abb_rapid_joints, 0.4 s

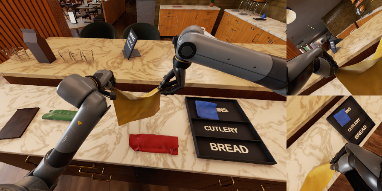R joints 78 59 -59 115 100 -91 157, 519 -37 300, -7 71 -70, 6 -70 -71, 0, tips 15 42 124, 24 50 125, 6 48 125, -13 48 121. L joints 9 28 -18 144 1 -88 36, 509 188 295, 39 -3 -92, -92 -2 -39, 0, tips 17 -45 123, 24 -53 125, 6 -49 123, -13 -48 121. Torso joints 808. Base. Head 6 46. Camera 131 8 644, 69 7 -72, 10 -100 0
T_ROB_R: MoveAbsJ [77.6,59.2,-59.0,114.9,100.2,-90.6,157.2], vmax, fine, tool0;
T_ROB_R: g_MoveTo 0.0;
T_ROB_R: Set_thumb [15.5,41.9,123.8];
T_ROB_R: Set_index [23.7,49.9,124.7];
T_ROB_R: Set_middle [5.6,47.6,125.0];
T_ROB_R: Set_ring [-12.6,47.7,120.5];
T_ROB_L: MoveAbsJ [8.7,28.2,-17.9,144.0,0.9,-87.9,36.4], vmax, fine, tool0;
T_ROB_L: g_MoveTo 0.0;
T_ROB_L: Set_thumb [17.0,-44.8,122.8];
T_ROB_L: Set_index [24.0,-53.3,124.8];
T_ROB_L: Set_middle [5.6,-49.0,123.1];
T_ROB_L: Set_ring [-12.6,-47.6,121.3];
Set_torso [807.6];
Set_base [0.0,0.0,0.0];
Set_head [5.6,45.8];

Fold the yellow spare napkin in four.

T_ROB_R: MoveAbsJ [77.0,59.5,-59.3,115.6,99.7,-90.0,157.8], vmax, fine, tool0;
T_ROB_R: g_MoveTo 0.1;
T_ROB_R: Set_thumb [20.6,72.3,109.1];
T_ROB_R: Set_index [21.8,31.2,116.1];
T_ROB_R: Set_middle [5.6,38.9,120.0];
T_ROB_R: Set_ring [-12.1,47.7,120.5];
T_ROB_L: MoveAbsJ [9.6,29.0,-19.7,143.7,-1.5,-88.9,36.4], vmax, fine, tool0;
T_ROB_L: Set_thumb [20.8,-70.1,110.3];
T_ROB_L: Set_index [23.0,-36.4,117.0];
T_ROB_L: Set_middle [5.6,-42.5,120.0];
T_ROB_L: Set_ring [-12.2,-48.2,121.3];
